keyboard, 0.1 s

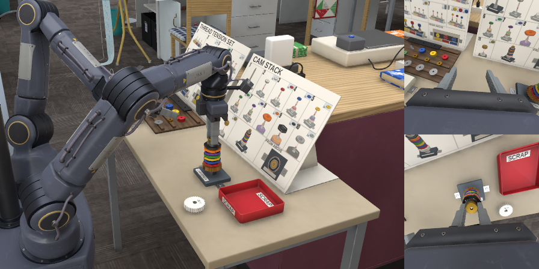R 37 594 1154, 0 100 0, 27 0 -96, 25. L -103 592 1326, 67 50 55, 63 0 -78, 66. Base. Camera 723, 1 45 89, 100 -1 0

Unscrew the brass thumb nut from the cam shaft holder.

R> q8 x25
